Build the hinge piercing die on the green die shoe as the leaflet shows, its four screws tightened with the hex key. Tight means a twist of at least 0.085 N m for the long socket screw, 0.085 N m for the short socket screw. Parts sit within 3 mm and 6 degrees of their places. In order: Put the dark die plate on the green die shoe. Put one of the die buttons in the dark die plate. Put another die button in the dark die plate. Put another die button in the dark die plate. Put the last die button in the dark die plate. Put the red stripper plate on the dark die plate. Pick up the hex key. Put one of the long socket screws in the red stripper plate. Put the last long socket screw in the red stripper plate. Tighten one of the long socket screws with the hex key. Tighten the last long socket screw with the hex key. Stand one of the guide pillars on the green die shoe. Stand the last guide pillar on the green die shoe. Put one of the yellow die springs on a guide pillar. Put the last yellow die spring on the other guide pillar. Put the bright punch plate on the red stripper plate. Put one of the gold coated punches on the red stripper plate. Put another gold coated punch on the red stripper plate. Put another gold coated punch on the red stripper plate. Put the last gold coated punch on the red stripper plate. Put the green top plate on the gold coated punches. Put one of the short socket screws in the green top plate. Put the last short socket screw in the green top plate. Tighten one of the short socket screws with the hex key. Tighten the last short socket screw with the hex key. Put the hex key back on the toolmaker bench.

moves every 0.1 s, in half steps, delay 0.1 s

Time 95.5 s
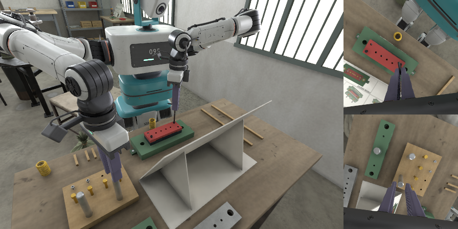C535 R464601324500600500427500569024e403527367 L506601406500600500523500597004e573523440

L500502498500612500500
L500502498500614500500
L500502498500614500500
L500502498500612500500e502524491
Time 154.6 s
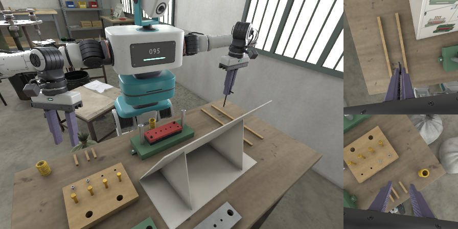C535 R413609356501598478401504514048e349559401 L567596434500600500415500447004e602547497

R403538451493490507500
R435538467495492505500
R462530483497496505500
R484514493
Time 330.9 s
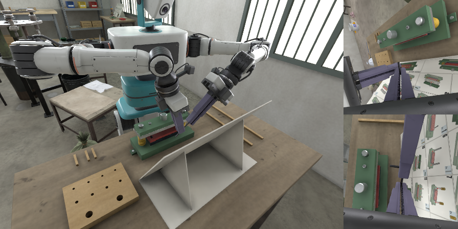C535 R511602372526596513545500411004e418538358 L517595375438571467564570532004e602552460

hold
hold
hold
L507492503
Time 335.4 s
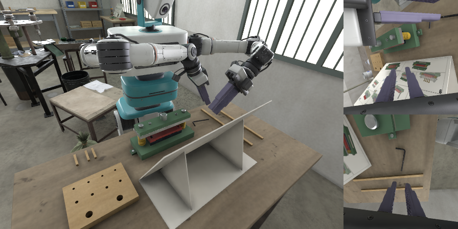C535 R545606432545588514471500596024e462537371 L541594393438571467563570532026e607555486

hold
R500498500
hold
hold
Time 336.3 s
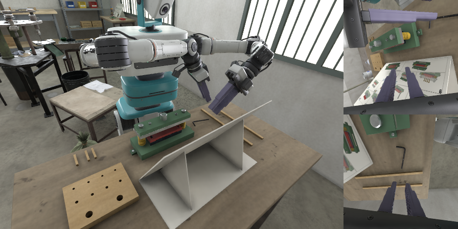C535 R545603432545588514471500596024e461535371 L541594393438571467563570532026e607555486

done
